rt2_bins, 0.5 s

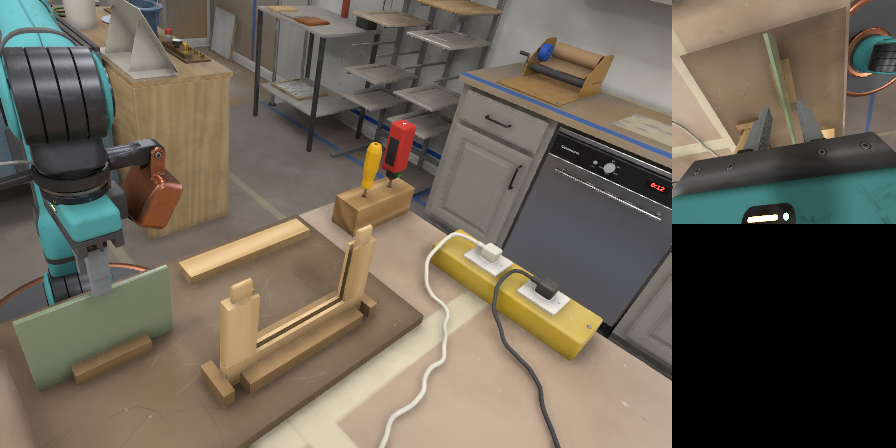R 544 -26 177, 0 0 -100, -100 -10 0, 36. Camera 1015 -85 584, -60 56 -57, 59 79 15

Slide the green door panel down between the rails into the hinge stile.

0 127 128 103 128 128 128 172
